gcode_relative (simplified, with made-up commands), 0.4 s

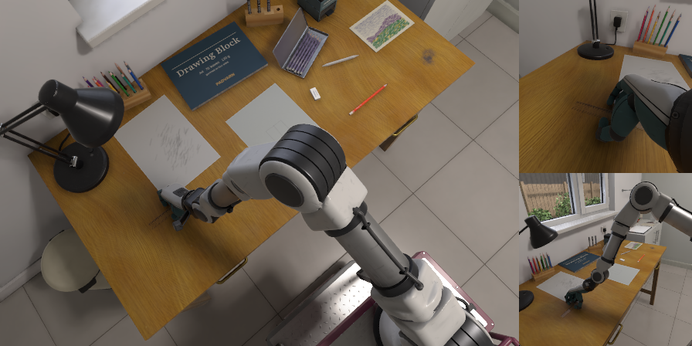R 892 186 1, 0 47 -88, 100 0 0, 17, tips 17 24 107, 17 70 108, 6 44 75, -10 40 66. Camera 543 60 981, 26 -15 -95, -63 -77 -5

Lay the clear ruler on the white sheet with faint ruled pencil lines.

G91 G1 X0.0 Y0.2 Z-5.9 A0.0 B0.0 C0.0 S16.5
M100 (thumb) 0.0 3.3 0.0
M100 (index) 0.1 -2.6 -0.1
